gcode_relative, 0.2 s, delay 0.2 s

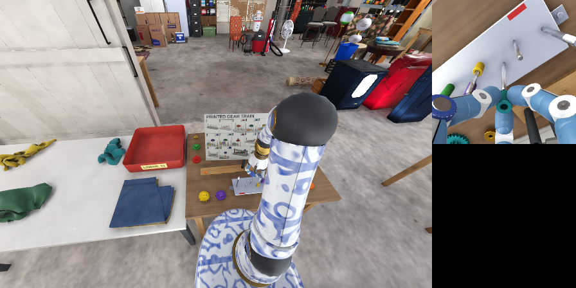R 392 -100 129, 0 0 -100, 91 41 0, 10, tips 0 -12 146, 11 6 146, -12 8 146. Base. Camera 19 142 779, 68 -8 -73, -11 -99 0

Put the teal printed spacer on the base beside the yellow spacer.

G91 G1 X-0.8 Y0.1 Z-5.7 A0.0 B0.0 C0.0 S0.0
M100 (middle) -1.0 -1.3 -0.4
